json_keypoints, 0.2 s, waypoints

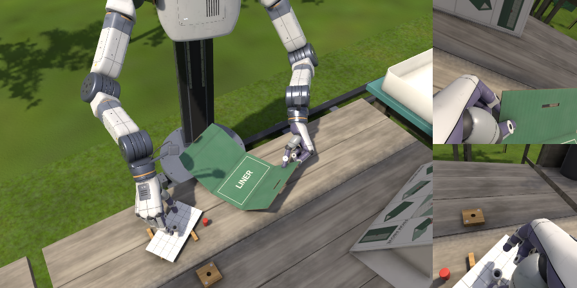R 743 -222 65, 14 40 -91, 95 -33 0, 34, tips 15 13 124, 15 80 126, 6 43 74, -9 40 66, -21 39 60. L 627 148 46, 41 -73 -55, -73 -62 28, 0, tips 16 -41 124, 17 -52 125, 6 -45 63, -10 -43 56, -22 -42 51. Base. Camera 1267 -221 923, -66 15 -74, 23 97 -1
{"right": {"points": [726.7, -269.1, 173.8, 717.8, -212.8, 64.9, 768.4, -230.3, 64.9], "thumb": [14.8, 13.1, 124.1], "index": [15.1, 80.0, 125.5], "middle": [6.3, 43.4, 74.2], "ring": [-9.5, 40.2, 66.1], "little": [-21.5, 39.2, 59.7]}, "left": {"points": [578.4, 235.9, 112.3, 620.2, 142.1, 49.3, 634.8, 154.6, 43.6], "thumb": [16.3, -40.6, 123.6], "index": [16.9, -52.4, 125.3], "middle": [6.3, -45.2, 62.8], "ring": [-10.0, -43.3, 55.7], "little": [-22.0, -41.9, 50.5]}, "base": [0.0, 0.0, 0.000]}

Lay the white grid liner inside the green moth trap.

{"right": {"points": [726.4, -267.7, 162.8, 721.4, -212.7, 53.9, 764.2, -227.5, 53.9], "thumb": [14.8, 19.1, 124.1], "index": [15.1, 75.0, 125.5], "middle": [6.3, 43.4, 74.3], "ring": [-9.5, 40.2, 66.2], "little": [-21.3, 39.2, 59.8]}, "left": {"points": [578.4, 235.7, 112.3, 620.2, 142.2, 49.0, 634.8, 154.7, 43.4], "thumb": [10.5, -64.7, 111.6], "index": [21.8, -23.4, 109.3], "middle": [6.3, -44.4, 63.2], "ring": [-10.2, -43.5, 55.6], "little": [-21.6, -42.0, 50.4]}, "base": [-0.1, 0.2, 0.000]}
